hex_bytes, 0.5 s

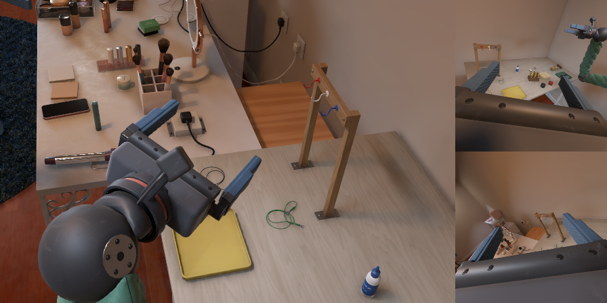R -1 407 461, 50 7 86, 83 26 -50, 110. L -390 488 872, 92 7 -39, -39 -1 -92, 110. Camera 994, 3 68 73, 100 -5 0

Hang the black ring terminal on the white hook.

7FD8097FF80080080000069074D95875074F86A199
